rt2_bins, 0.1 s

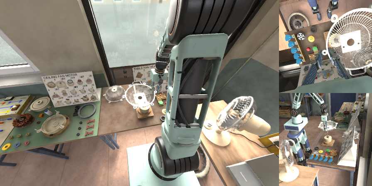R 443 -82 269, 0 2 -100, -5 100 2, 27. Base. Camera -3 121 789, 65 -12 -75, -18 -98 0

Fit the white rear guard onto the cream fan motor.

0 127 120 121 127 127 126 254 128 128 128
